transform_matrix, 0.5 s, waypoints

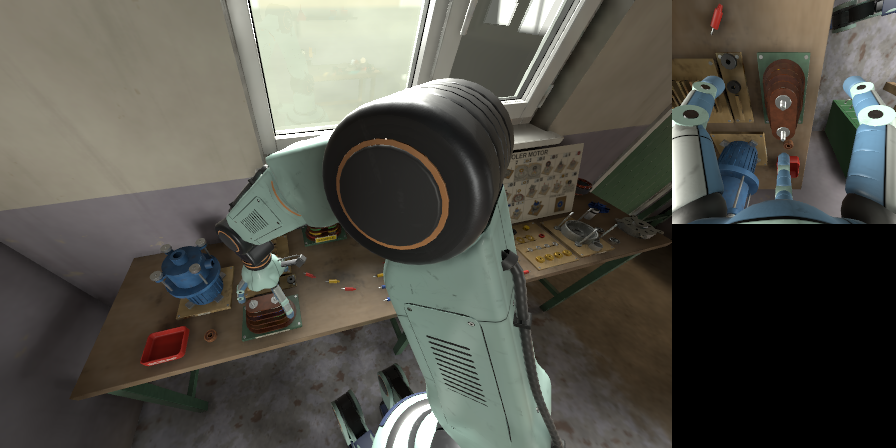R 383 203 873, 1 0 -100, -74 67 -1, 141, tips 0 -78 147, 68 39 147, -68 39 147. Base. Head -26 46. Camera 51 175 1428, 63 -30 -72, -44 -90 0
matrix: -0.667 -0.745 0.005 0.383 -0.745 0.667 -0.004 0.203 0.000 -0.007 -1.000 0.873; gripper: 0.141; thumb: 0.000 -0.078 0.147; index: 0.068 0.039 0.147; middle: -0.068 0.039 0.147
base: 0.000 0.000 0.000
head: -0.451 0.800

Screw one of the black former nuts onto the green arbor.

matrix: -0.747 -0.665 0.004 0.401 -0.665 0.747 -0.005 0.178 0.000 -0.006 -1.000 0.873; gripper: 0.104; thumb: 0.000 -0.062 0.147; index: 0.049 0.029 0.147; middle: -0.050 0.029 0.147
